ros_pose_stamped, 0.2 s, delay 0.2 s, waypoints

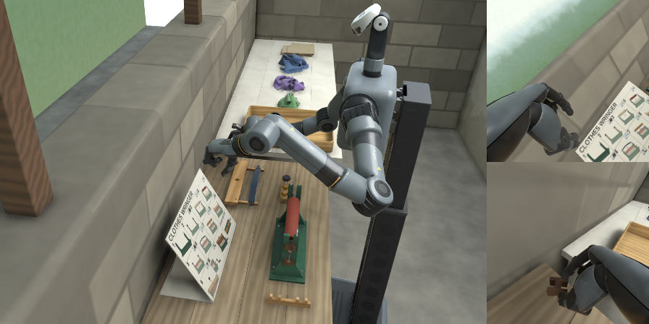R 670 -314 74, 35 27 -90, 49 -87 -7, 10, tips 16 27 123, 25 64 124, 6 44 65, -13 41 57. L 445 499 502, 26 -7 -96, -93 23 -27, 18, tips 17 -22 123, 26 -70 125, 6 -43 74, -13 -40 67. Base. Camera 68 1548 1225, 23 -81 -53, -96 -29 2
right_pose: {position: {x: 0.6702, y: -0.3137, z: 0.0738}, orientation: {x: -0.944, y: -0.243, z: -0.206, w: 0.089}}
right_gripper: {position: 0.0100}
right_thumb: {thumb_x: 0.0155, thumb_y: 0.0272, thumb_z: 0.1229}
right_index: {index_x: 0.0250, index_y: 0.0636, index_z: 0.1242}
right_middle: {middle_x: 0.0056, middle_y: 0.0440, middle_z: 0.0649}
right_ring: {ring_x: -0.0134, ring_y: 0.0415, ring_z: 0.0571}
left_pose: {position: {x: 0.4453, y: 0.4987, z: 0.5022}, orientation: {x: -0.610, y: 0.780, z: -0.109, w: 0.085}}
left_gripper: {position: 0.0184}
left_thumb: {thumb_x: 0.0166, thumb_y: -0.0220, thumb_z: 0.1232}
left_index: {index_x: 0.0257, index_y: -0.0703, index_z: 0.1246}
left_middle: {middle_x: 0.0056, middle_y: -0.0434, middle_z: 0.0744}
left_ring: {ring_x: -0.0131, ring_y: -0.0405, ring_z: 0.0668}
base: {forward: 0.0000, left: 0.0000, turn_left: 0.000}

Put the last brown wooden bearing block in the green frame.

right_pose: {position: {x: 0.6311, y: -0.2772, z: 0.1148}, orientation: {x: -0.913, y: -0.341, z: -0.195, w: 0.109}}
right_gripper: {position: 0.0000}
right_thumb: {thumb_x: 0.0195, thumb_y: 0.0449, thumb_z: 0.1180}
right_index: {index_x: 0.0241, index_y: 0.0480, index_z: 0.1190}
right_middle: {middle_x: 0.0056, middle_y: 0.0450, middle_z: 0.0633}
right_ring: {ring_x: -0.0134, ring_y: 0.0423, ring_z: 0.0564}
left_pose: {position: {x: 0.4454, y: 0.4989, z: 0.5019}, orientation: {x: -0.607, y: 0.783, z: -0.109, w: 0.081}}
left_gripper: {position: 0.0185}
left_thumb: {thumb_x: 0.0167, thumb_y: -0.0220, thumb_z: 0.1233}
left_index: {index_x: 0.0258, index_y: -0.0703, index_z: 0.1246}
left_middle: {middle_x: 0.0056, middle_y: -0.0434, middle_z: 0.0738}
left_ring: {ring_x: -0.0134, ring_y: -0.0407, ring_z: 0.0660}
